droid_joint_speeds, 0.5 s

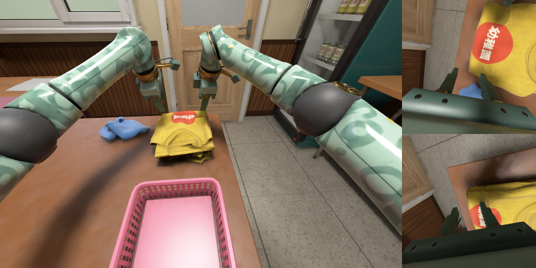R joints 115 5 -76 44 -135 100 -84, 771 -65 122, 33 11 -94, -94 1 -33, 49. L joints 111 8 -65 48 99 -104 -23, 776 86 126, 36 -13 -92, -93 1 -36, 50. Torso joints 115. Base. Head -6 40. Camera 264 -8 392, 76 -8 -64, -10 -99 0

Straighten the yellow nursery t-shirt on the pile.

[0.00, 0.02, -0.01, 0.06, 0.01, 0.00, -0.03, 0.55, 0.00, 0.04, -0.01, 0.07, 0.02, -0.03, 0.07, 0.55, 0.000, 0.000, 0.000, 0.000, 0.00, 0.00]
